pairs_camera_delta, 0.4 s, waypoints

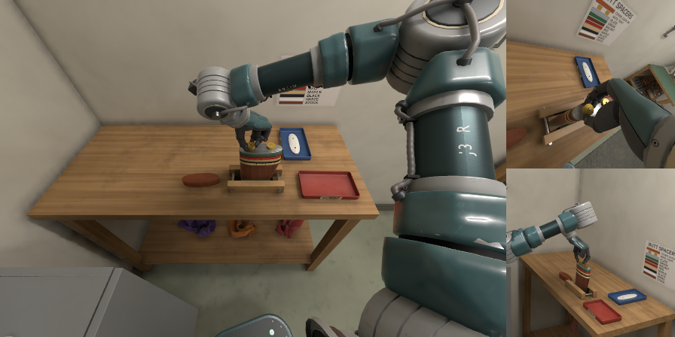R -9 -69 553, -2 66 75, 69 -53 49, 17, tips 14 31 123, 24 64 125, 6 64 124, -10 43 56, -22 41 51. Base. Head -18 48. Camera 1366, 1 -66 -75

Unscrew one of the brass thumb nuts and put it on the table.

position x=+0 y=+0 z=-1 rotation rx=+1.3 ry=-32.8 rz=-37.8 grip=-15 thumb thumb_x=+0 thumb_y=+11 thumb_z=-3 index index_x=-1 index_y=-7 index_z=-2 middle middle_x=+0 middle_y=-5 middle_z=-2 ring ring_x=+0 ring_y=+0 ring_z=+0 little little_x=+1 little_y=-1 little_z=+1 | base forward=+0 left=+0 turn_left=+0.0 | head pan=+0.1 tilt=+0.0
